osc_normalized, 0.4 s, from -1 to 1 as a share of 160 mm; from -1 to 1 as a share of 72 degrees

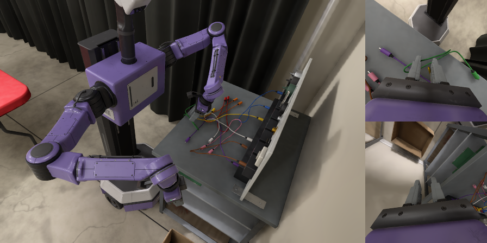R 543 -296 932, 20 21 -96, -72 70 0, 27. L 332 146 858, -32 -17 -93, -44 90 -1, 27. Base. Camera 700 -607 1674, -34 61 -72, 82 56 8

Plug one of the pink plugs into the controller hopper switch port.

[0.000, 0.000, 0.000, 0.000, 0.000, 0.000, 0.42, 0.073, -0.083, 0.084, 0.008, -0.108, -0.527, 0.53, 0.000, 0.000, 0.000]
